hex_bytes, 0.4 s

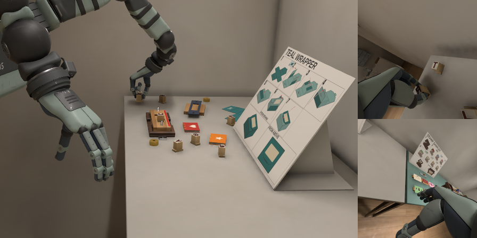R -136 286 631, 0 100 0, 86 0 -52, 81, tips 13 -10 103, 18 89 104, 3 90 105, -11 90 102. L -125 429 1558, 0 100 -2, 98 0 -19, 7, tips 12 -25 104, 13 -53 105, 6 -37 58, -9 -34 51. Base. Camera 461, 1 31 95, 100 -4 0

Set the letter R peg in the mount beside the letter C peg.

8008008008008008000008008008008008008008008008008008008007C981C5778007FF8A6FFF8008008008008008008017FF7D78007FA7EF800800800
